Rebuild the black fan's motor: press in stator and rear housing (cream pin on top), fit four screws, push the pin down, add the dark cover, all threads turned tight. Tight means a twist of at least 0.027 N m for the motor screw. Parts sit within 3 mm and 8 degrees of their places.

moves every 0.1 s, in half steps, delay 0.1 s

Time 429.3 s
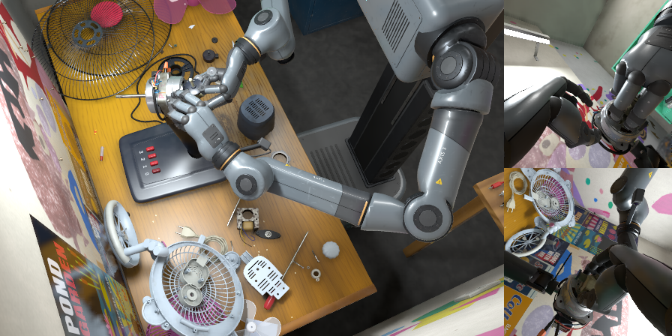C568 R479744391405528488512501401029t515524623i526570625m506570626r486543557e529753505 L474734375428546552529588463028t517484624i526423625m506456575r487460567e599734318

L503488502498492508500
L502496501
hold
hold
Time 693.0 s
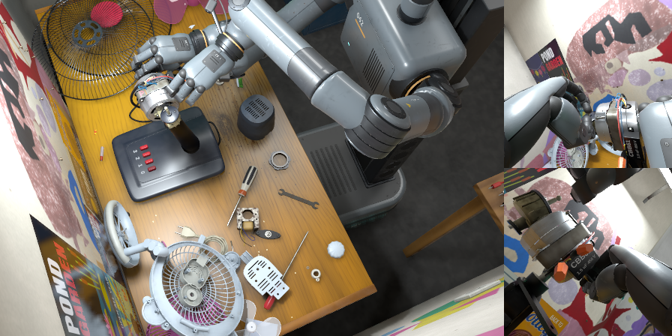C568 R447748406418554480455418465000t515545621i524550624m506549621r486543556e532803479 L472736382447582478542547578000t517463608i525445609m506456575r487459566e567695346

L500504496t500497500
L497504498t500496500i500502500
L497506498t500501500
L497508498t501498499i500504498m500500499
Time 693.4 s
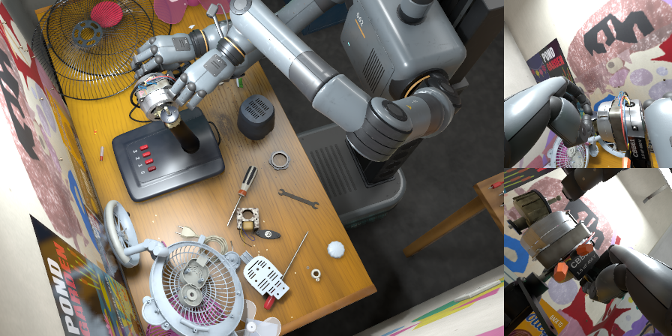C568 R447748406418554480454418465000t515545621i524550624m506549621r486543556e532803479 L472737382447582478541548578000t517461608i524448610m506456575r487459566e566696346

L497508498m500500497r500500498
L496506500t501495498i500505497r500500497
L495506501t501498499i500502499m500500497r500500497
Lm500500497r500500497
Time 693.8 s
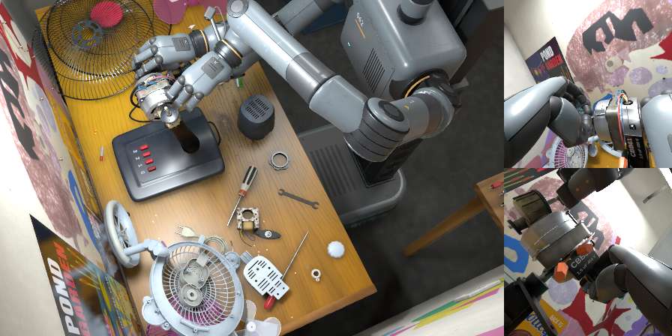C568 R447748406418554480454418465000t515545621i524550624m506549621r486543556e532803479 L470739382447582478541547578000t517461608i524450609m506456572r487459563e565697346

Lm500500497
hold
hold
L501498503
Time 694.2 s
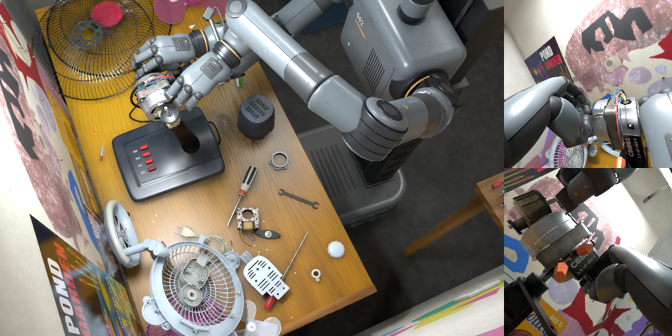C568 R447748406418554480454418465000t515545621i524550624m506549621r486543556e532803479 L470739382447582478541547578000t517461608i524450609m506456569r487459562e565697347

L497500505t500498499
L497500505i500501499
L498500503
L500498504
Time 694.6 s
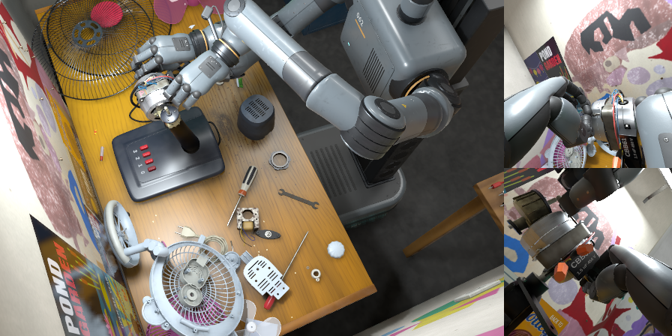C568 R447748406418554480454418465000t515545621i524550624m506549621r486543556e532803479 L469739383447582478541547578000t517461607i524450609m506456569r487459562e564697348

hold
L499496502
L497496501
L499496502
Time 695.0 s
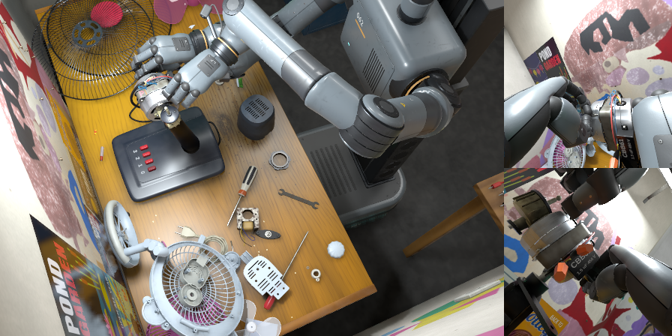C568 R447748406418554480454418465000t515545621i524550624m506549621r486543556e532803479 L468739383447582478541547578000t517461607i524450609m506456569r487459562e563697348

hold
hold
L501498498
hold
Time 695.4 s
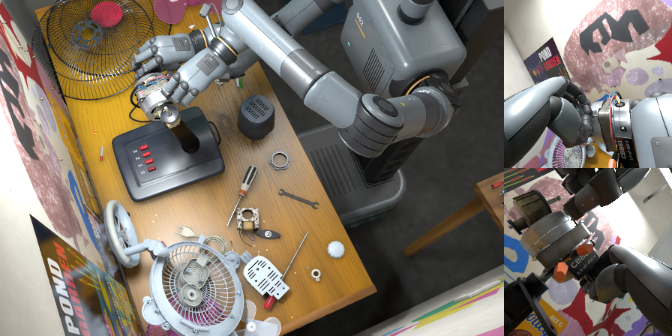C568 R447748406418554480454418465000t515545621i524550624m506549621r486543556e532803479 L468739383447582478541547578000t517461607i524450609m506456569r487459562e563697348

hold
L503500502
L502500504
L501500505
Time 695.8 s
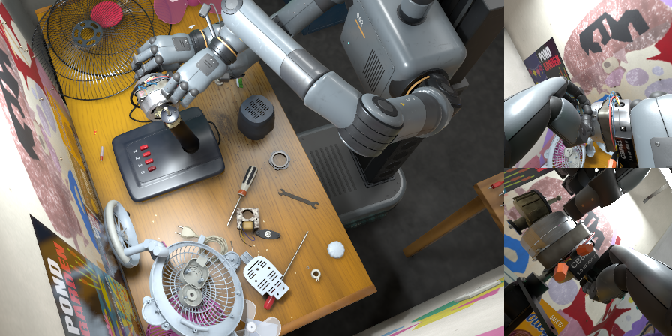C568 R447748406418554480454418465000t515545621i524550624m506549621r486543556e532803479 L468739384447582478541547578000t517461607i524450609m506456569r487459562e563697349

L500498504
L500498504
hold
hold
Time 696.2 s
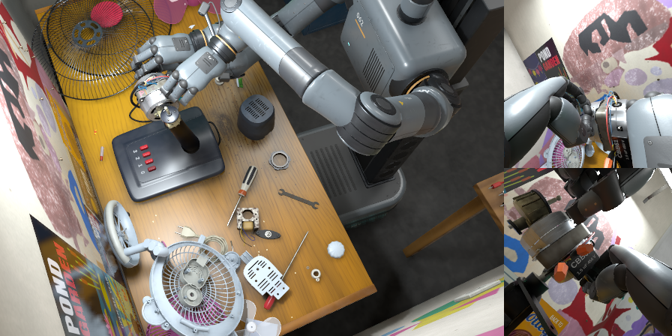C568 R447748406418554480454418465000t515545621i524550624m506549621r486543556e532803479 L468739385447582478541547578000t517461607i524450609m506456569r487459562e563697350

hold
L501500503
hold
L501500503i500502499
hold
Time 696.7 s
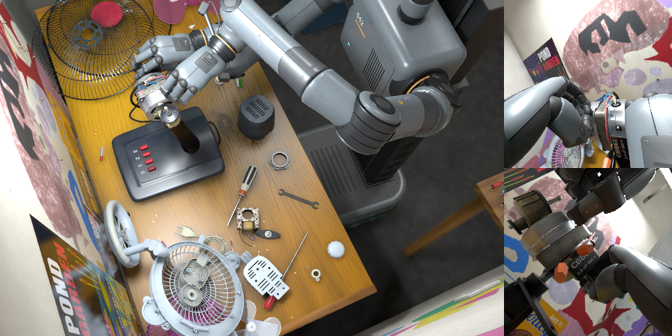C568 R447748406418554480454418465000t515545621i524550624m506549621r486543556e532803479 L467739385447582478541548578000t517461607i524450609m506456569r487459562e562697350

hold
L515486498t501499499i500501499m500500501
L526474495503498499500t500503500i500496500m500500503r500500502
L527472493517488499500t500507500i501491500m500500505r500500504
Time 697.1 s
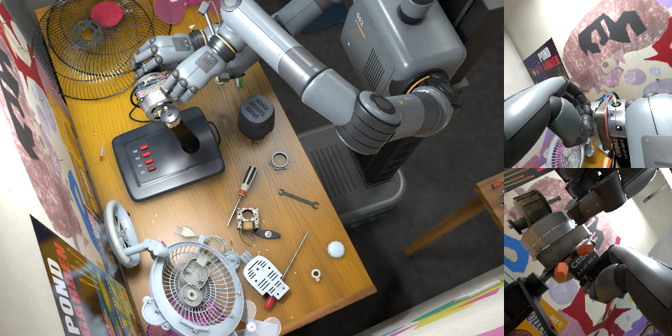C568 R447748406418554480454418465000t515545621i524550624m506549621r486543556e532803479 L469737385447582478541547578000t517461607i524449609m506456569r487459562e564696349

L520478494534478495500i501491500m500500505r500501505
L510486495546468493500
L505492496552462492500
L503494495555460491500
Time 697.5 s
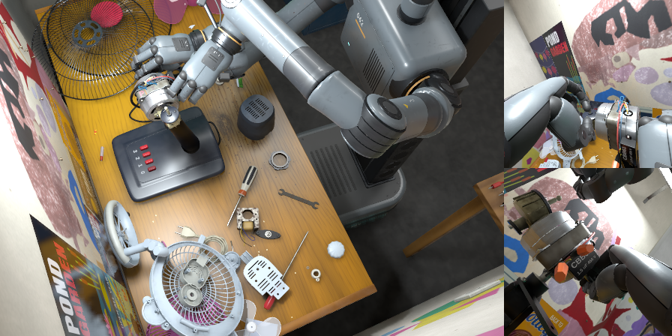C568 R447748406418554480454418465000t515545621i524550624m506549621r486543556e532803479 L472733384454588492526523594003t517467607i525440609m506456575r487460567e563698348

L504496493554460493500
L506496494553458494500
L505498496553458494500
L504498498554458493500
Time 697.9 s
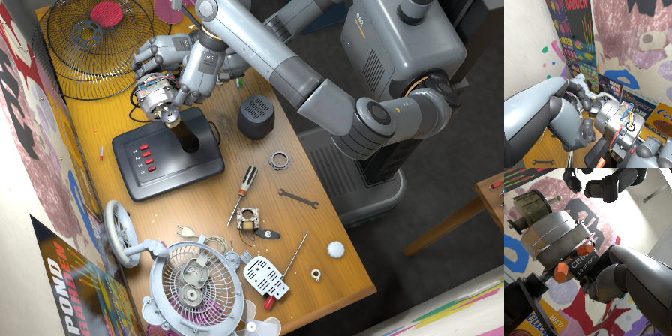C568 R447748406418554480454418465000t515545621i524550624m506549621r486543556e532803479 L473733384458590514496483598004t517468607i525440609m506456575r487460567e559702348

L504498498554458493500
L504500498552458492500
L504502498553458490500
L501502498551460489500
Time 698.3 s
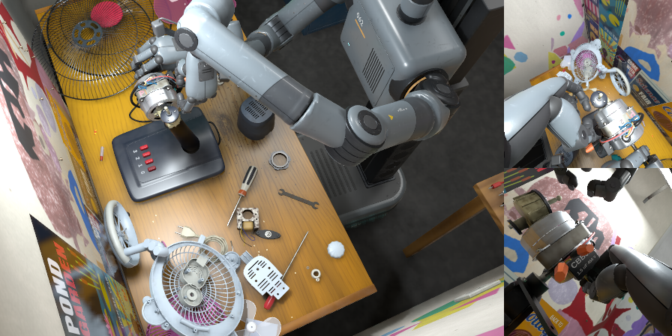C568 R447748406418554480454418465000t515545621i524550624m506549621r486543556e532803479 L473733384456583534464449578004t517468607i525440609m506456575r487460567e557708346

L501502498552460487500
L500502500553460483500
L500502500554462481500
L500504500552462480500
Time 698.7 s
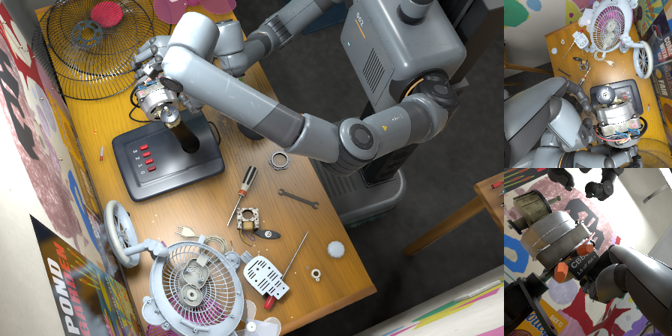C568 R447748406418554480454418465000t515545621i524550624m506549621r486543556e532803479 L473733385452572550438432539004t517468607i525440609m506456575r487460567e555715344

L498504499551462477500
L498504499551462475500
L500504500549462474500
L499504502549462474500
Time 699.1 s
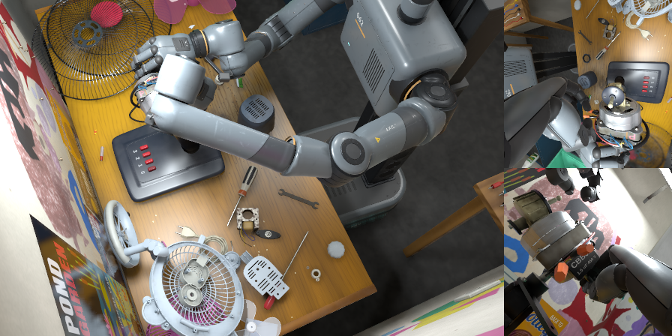C568 R447748406418554480454418465000t515545621i524550624m506549621r486543556e532803479 L472734385447560560421439493004t517468607i525440609m506456575r487460567e554724340

L499504502547462472500
L498504503545466471500
L497504505541470476500
L493508508526484488500
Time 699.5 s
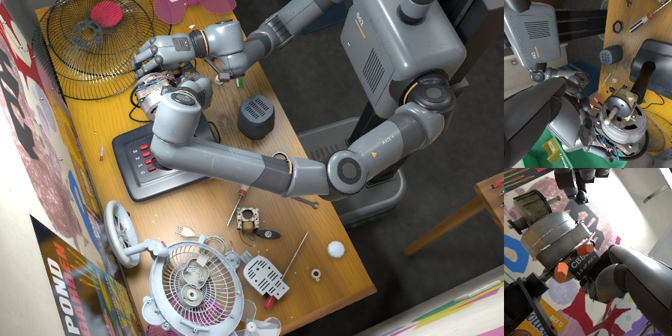C568 R447748406418554480454418465000t515545621i524550624m506549621r486543556e532803479 L471735386442551563419465454004t517468607i525440609m506456575r487460567e555734336

L490510508513500501500
L493506508
L498502503
hold
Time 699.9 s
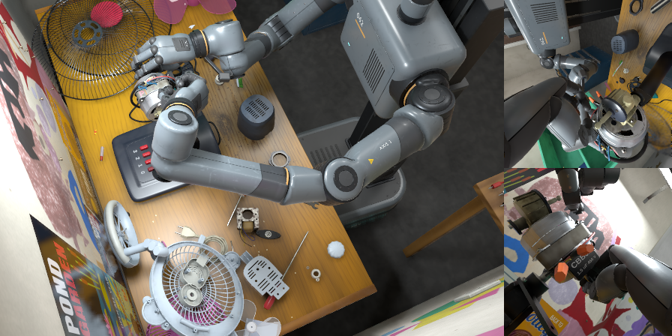C568 R447748406418554480454418465000t515545621i524550624m506549621r486543556e532803479 L468737388441546566419472448004t517468607i525440609m506456575r487460567e554737337

hold
L502498501
L494502506498496496500
L488506509494490494500
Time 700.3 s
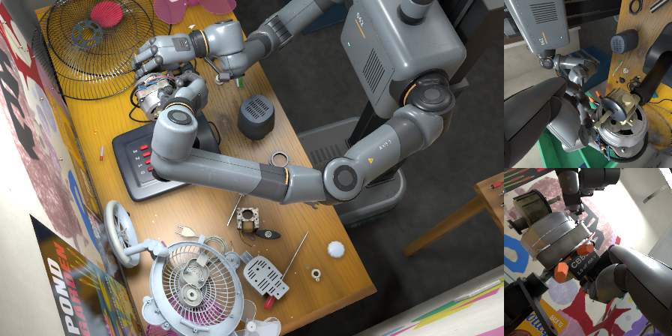C568 R447748406418554480454418465000t515545621i524550624m506549621r486543556e532803479 L468737388441547566419471448004t517468607i525440609m506456575r487460567e554736337

L491504506
hold
hold
L501498498507504500500t501496500i500502500
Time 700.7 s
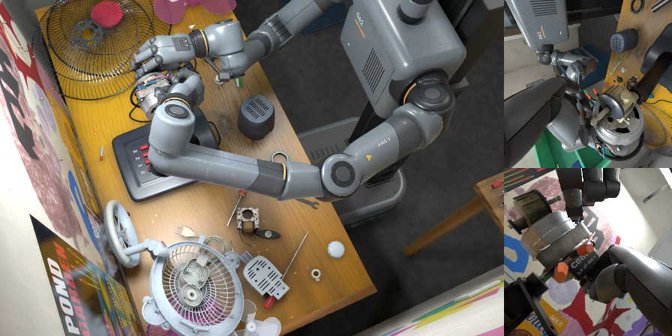C568 R447748406418554480454418465000t515545621i524550624m506549621r486543556e532803479 L466738389440550562421472446004t517468607i525440609m506456575r487460567e553736338

L499500502513510498500t501494500i500505500
L499502502512508500500
L501500503506504501500t500497500i500505500
Lt500503500i500505500
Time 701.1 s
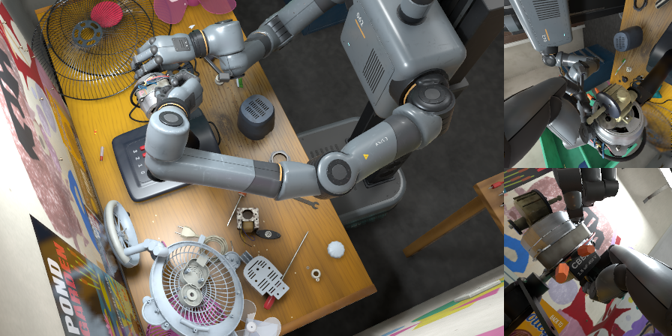C568 R447748406418554480454418465000t515545621i524550624m506549621r486543556e532803479 L466738389443545568418476447000t517463607i525444609m506456575r487460567e552737340

L503500502498502503500t500503500i500505500
L505500503490502520500t500498499i500502499
L503502502482500538500t501490496i499507495m500500497r500500498
L505502503475500548500t502484493i499511491r500500497e540494454
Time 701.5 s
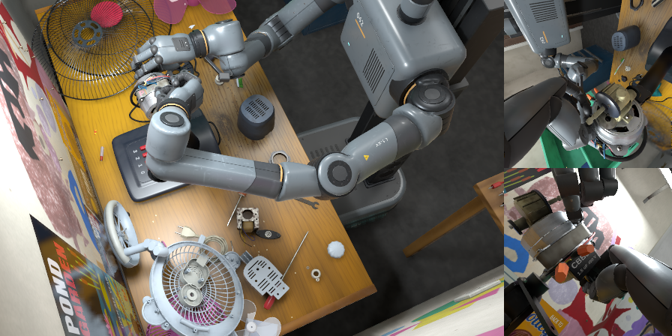C568 R447748406418554480454418465000t515545621i524550624m506549621r486543556e532803479 L466738390439542567421466450000t517465607i524447609m506456575r487460567e555738336

L505504503474500550500t501488494i499510493m500500497r500500497
Ri498482491 L505504503475502548500t501493497i500506496m500500497r500500497
L503506502477502545500t501492496m500500497r500500497
L502504501485500528500t501493497i500505497m500500497r500500497
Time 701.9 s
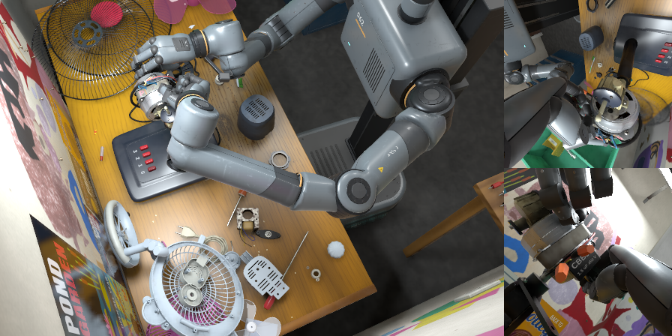C568 R447748406418554480455418465000t515545621i524550624m506549621r486543556e533803479 L467738390426529561439432459000t518464608i524447608m506456570r487460563e563738327

Lt501491495i500506496m500500497r500500497
Ri498481491 Lt501489494i499508495m500500497r500500497
Lt501487493i499509494m500500497
Lt501490495i499507496r500499499
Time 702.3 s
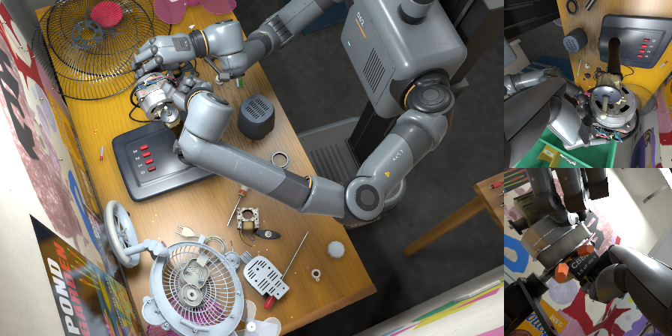C568 R447748406418554480454418465000t515545621i524550624m506549621r486543556e533803479 L467738390424525560446425463000t518464608i524447608m506456566r487460559e564738326

Rt506529484 L498502499500500500500t501496499i500503499m500500501r500500501
L499502497502500497500t500501500i500499500m500500502
L499500497513496471500t500502500i500498500
L498496496524492442500t500503500i500497500
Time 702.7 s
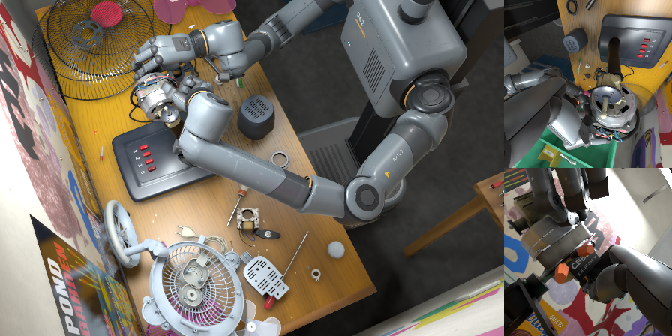C568 R447748406418554480454418465000t515545621i524550625m506549621r486543556e533802479 L467738390425526560444427461000t518465608i524447608m506456567r487460559e563737328

L497492498529490429500t500503500i500496501
L497490498527490432500t500504500i500496500
L501492498517494457500i500496500m500500501r500500501
Ri498480490 Lt500501500i500497500m500500502r500500502
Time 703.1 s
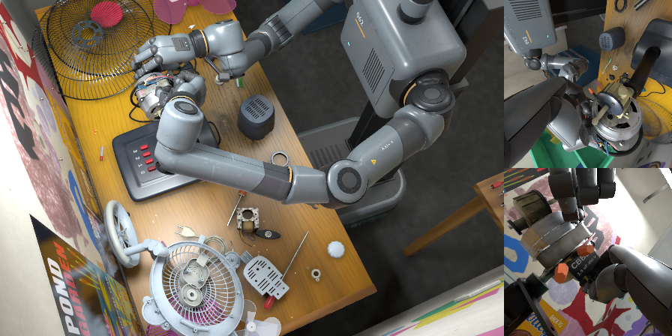C568 R447748406418554480454418465000t515545621i524550624m506549621r486543556e533803479 L466738389439549562421469446003t518469608i525443608m506456567r487460560e554735338

Lt500499500i500497501m500500505r500500504
Rt506529485 Lm500500505r500500505
Lt500496500i500502501m500500505r500500505
L500500500507504500500t500494500i500504500
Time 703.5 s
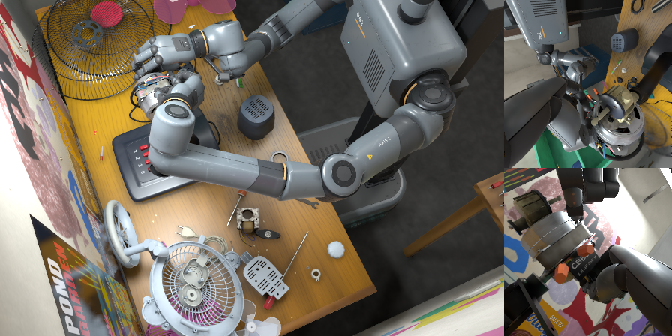C568 R447748406418554480454418465000t515544622i524550624m506549621r486543556e533803479 L466738389440550563421472446004t518469608i525440609m506456572r487460565e554735338

Rm500491495 L500500500513508498500i500505500
L500502500512508500500t500496500i500505500
L501500503506506501500t500502500i500505500
Li500505500
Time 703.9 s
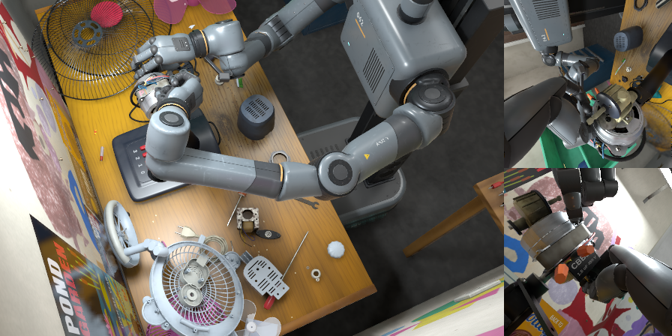C568 R447748406418554480454418465000t515544622i524550624m506549621r486543556e533803479 L466738389443545569418476448000t517464608i525446609m506456575r487460567e552737340

L502498504498500503500t500497498i500502498r500499499
L503500502489500522500t501490495i500507494m500500497r500500498
L505500503481500540500t502484492i499512491r500500497
L507502504476500547500t502484492i499513490m500500497r500500497
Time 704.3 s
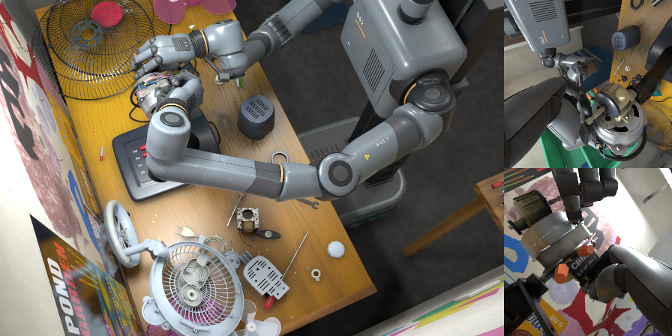C568 R447748406418554480454418465000t515544622i524550624m506549621r486543556e533803479 L466738390439542567421465450000t517464607i525447608m506456573r487460565e555737336

L505502503475500548500t502487494i499511493m500500497r500500497
L505504503475502548500t501490496i499508495m500500497r500500497
L505504503477502545500t501492496i500507496m500500497r500500497
L503504502485502528500i500506497m500500497r500500497
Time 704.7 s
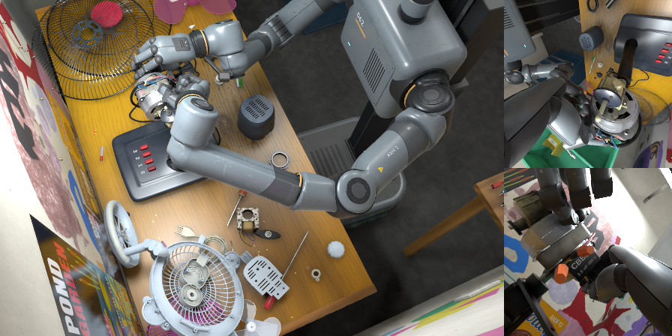C568 R447748406418554480454418465000t515544622i524550624m506549621r486543556e533802479 L467738390426529561439432459000t518464608i524447608m506456569r487460561e563738327

Ri498479490 Lt501490495i500507496m500500497r500499497
Lt501488494i499508495m500500497
Lt501487493i499510494m500500497r500499498
Ri498478489m500491495 Lt502485492i499511493m500499498r500499499
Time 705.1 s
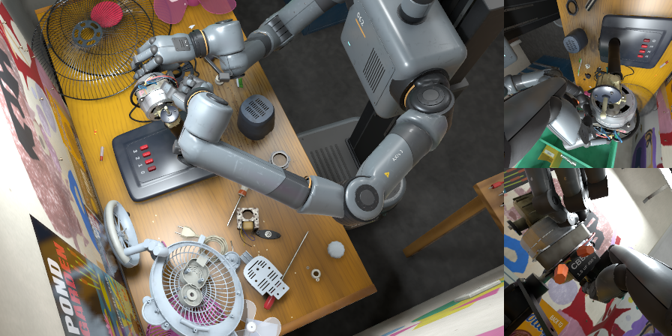C568 R447748406418554480454418465000t515544622i524550625m506549621r486543556e532802479 L467738390424525560445425463000t518464608i524448608m506456565r487459558e564738327

L500502500500500500500t501492497i500506497m500499500
Lt501500500i500500499m500500502r500501501
L498500499507496485500t500501500i500499500r500501501
L498496496520492456500t500502500i500498500
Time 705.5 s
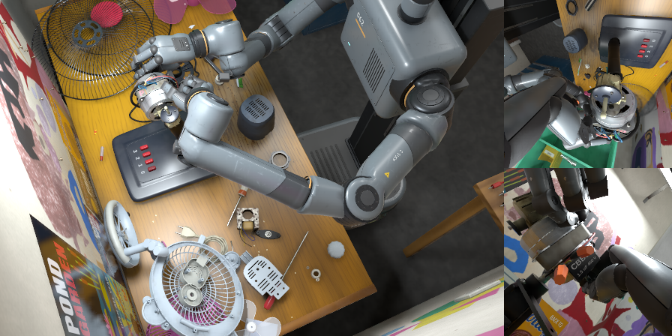C568 R447748406418554480454418465000t515544622i524550625m506548621r486543556e532802479 L467738390424525560445425463000t518465608i524448608m506455565r487459558e563738327

L498494496529490433500t500503500i500497501
L497492498529490426500t500504500i500496500
L498490499521492442500i501494501m500501502r500500503
L503494499511496474500t500501500m500501505r500501505
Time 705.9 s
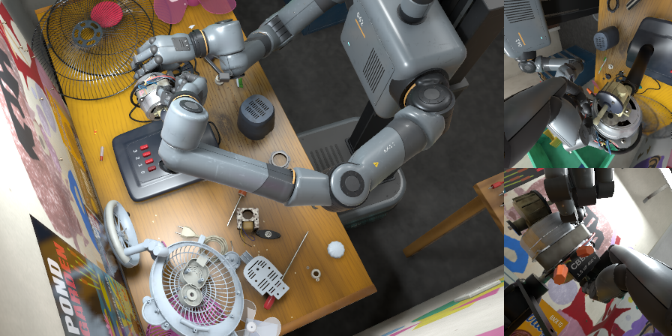C568 R447748406418554480454418465000t515544622i524550625m506548621r486543556e533802479 L466738389437547562422466447002t518468608i525444608m506456566r487459558e554735337

Lm500500506r500501506
L504498498500500500500i500498500m500500506r500500505
hold
Lr500500502
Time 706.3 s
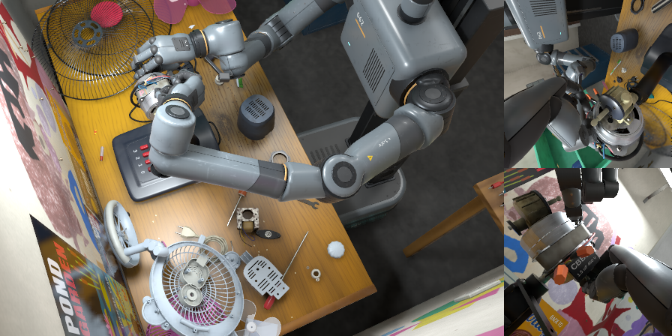C568 R447748406418554480454418465000t515544622i524550625m506548621r486543556e532802479 L467738389440550562421472446004t518469608i525439609m506457573r487460565e554735338

L502500501504502500500t500494500i500505500m500500501
Rt506529485i498478489 L500500500512506500500r500500501
L500500500512508500500i500505500
L499500502507506500500t499500500i500505500
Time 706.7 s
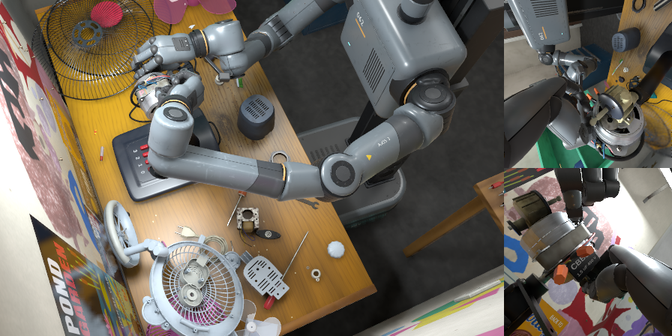C568 R447748406418554480454418465000t515544622i524550625m506548621r486543556e532802479 L466738389442547566419475447000t518464608i525443609m506457575r487460566e552736339

L501500503504504500500t500502499i500505500
Li500501500
L503500502494500513500t501496498i500503497m500500499r500500499
L503500502484500530500t501491496i499507495m500500497r500500497
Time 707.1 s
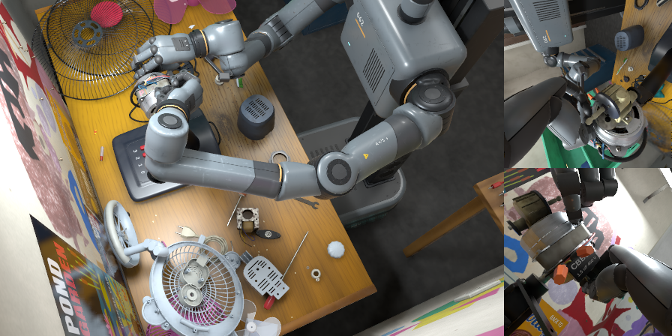C568 R447748406418554480454418465000t515544622i524550625m506548621r486543556e532802479 L466738390443545569418476448000t518465607i524447609m506457575r487460567e553737339

L506502501477500545500t501493497i500506496
L506502501475502548500t501492497i500507496m500500497r500500497
L505504503475502548500t501493497m500500497r500500497
L503504502475500548500m500500497r500500497
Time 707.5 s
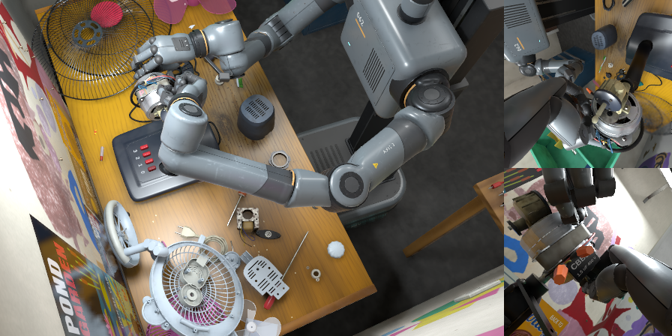C568 R447748406418554480454418465000t515544622i524550625m506548621r486543556e532802479 L466738390431535563431443455000t518464607i525447608m506457571r487460563e560737330

L503504502480500537500t501492496m500500497r500500497
L503502499491500518500m500500497r500500497
Lt501489495i499508496m500500497
L499502497500502500500t501488494i499509495m500500497r500499498
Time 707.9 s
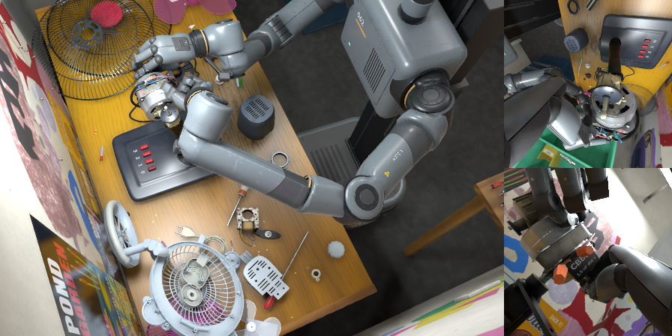C568 R447748406418554480454418465000t515544622i524550625m506548621r486543556e532802479 L467738390424525560446425462000t518464607i524447608m506456567r487460559e564738326

Ri498477488 Lt501487493i499510494m500499498
L498502499t502486492i499511493r500499499
Lt501493497i500506497
Rt506529485 L498502499499500502500t501500500i500501500m500501501r500501501
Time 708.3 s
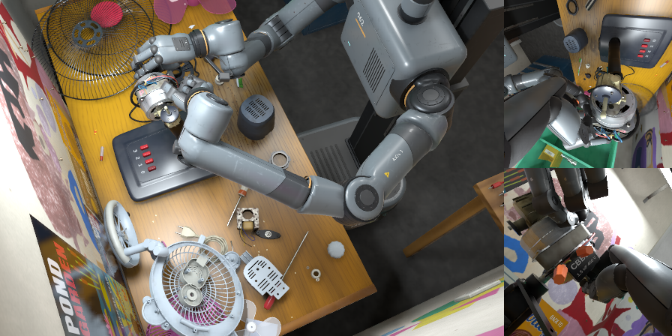C568 R447748406418554480454418465000t515544622i524550625m506548621r486543556e532802479 L467738390424525561445425463000t518464608i524447608m506456564r487459558e564738327

L499500497507496485500t500501500i500499500
L498496496518492455500t500502500i500498500
L496494495527490432500t500503500i500497500
L497492498530490427500t500503500i500496500
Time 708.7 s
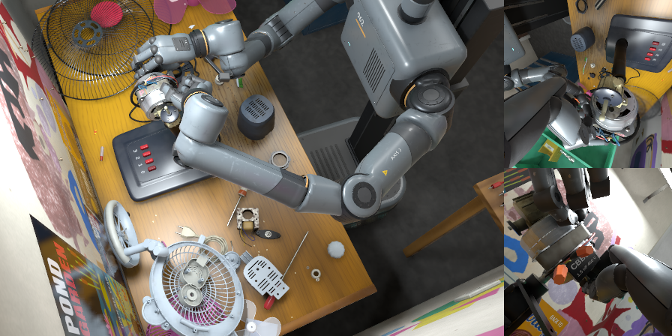C568 R447748406418554480454418465000t515544622i524549625m506548621r486543556e532802479 L467738389428536560433441455000t518466608i525446608m506457565r487460558e559736332

L500492500523492444500t500503500i501493501m500500504r500500504
L503494499511496474500t500501500m500500506r500500505
Lm500500506r500500506
L503498499500500500500m500499505r500500504
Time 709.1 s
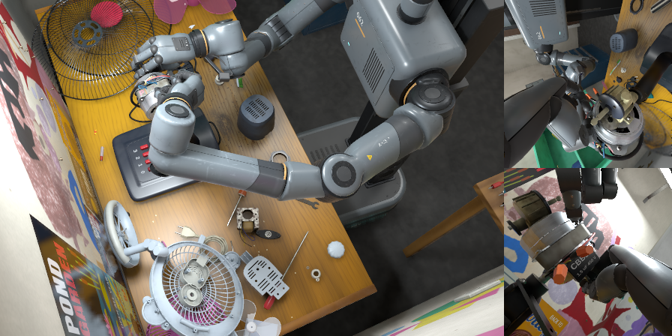C568 R447748406418554480454418465000t515544622i524549625m506548621r486543556e533802479 L466738389440550562421472445004t518468608i525439609m506457570r487460563e554735338

Lr500500503
Lm500500502
L502500501505502499500t500495500i500505500
L500500500513508494500m500500501
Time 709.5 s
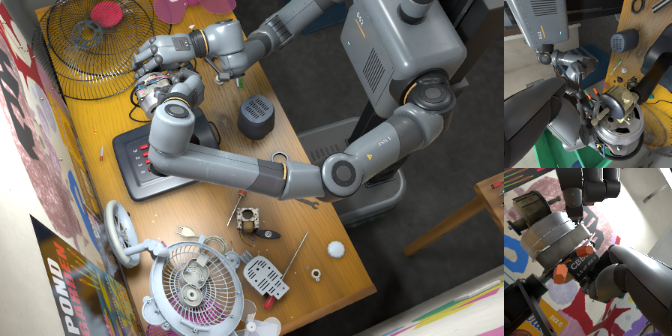C568 R447748406418554480454418465000t515544622i524549625m506548621r486543556e532802479 L466737389440550563421473446004t518468608i525439609m506456574r487460566e553735338

L498500499515508495500i500505500
Rt506528485 L499498502510506499500t500502500i500505500
L502500501i499505500
Lt499500500i500501499
